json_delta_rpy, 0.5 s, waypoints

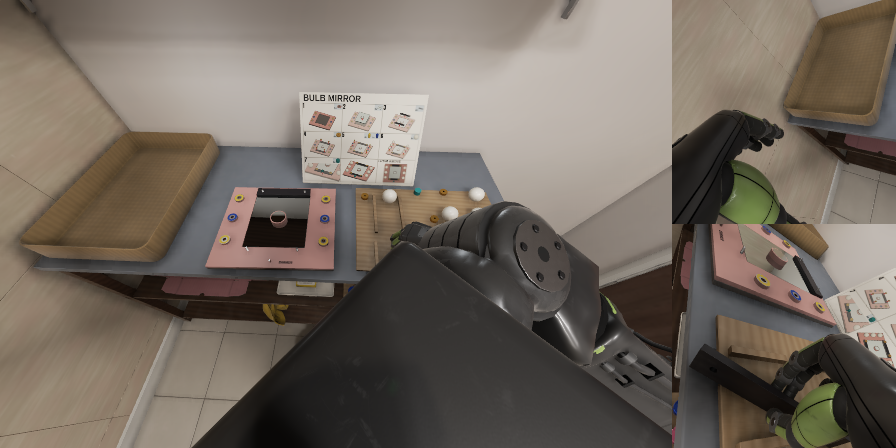R 161 -400 35, 19 4 -98, 96 21 19, 12, tips 15 33 124, 23 61 125, 6 61 125, -10 40 65, -21 39 59. L 440 273 451, 0 0 -100, -100 0 0, 96, tips 15 12 123, 21 -106 124, 4 -106 125, -13 -107 122, -28 -104 102. Base. Head -44 55. Camera 71 -50 618, 41 -40 -82, -69 -72 0

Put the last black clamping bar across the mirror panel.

{"right": {"position": {"x": -0.3, "y": -0.3, "z": 0.5}, "rotation": {"roll": 0.0, "pitch": 0.0, "yaw": -0.1}, "grip": 0.03, "thumb": {"thumb_x": -1.0, "thumb_y": 2.0, "thumb_z": 0.9}, "index": {"index_x": 0.0, "index_y": -8.9, "index_z": 1.1}, "middle": {"middle_x": 0.0, "middle_y": -3.7, "middle_z": -0.6}, "ring": {"ring_x": 0.0, "ring_y": 0.0, "ring_z": 0.8}, "little": {"little_x": 0.0, "little_y": -0.5, "little_z": 0.6}}, "left": {"position": {"x": 0.5, "y": -0.2, "z": -0.1}, "rotation": {"roll": 0.3, "pitch": 0.0, "yaw": 0.0}}, "base": {"forward": 0.1, "left": 0.8, "turn_left": 0.0}, "head": {"pan": 0.1, "tilt": 0.0}}
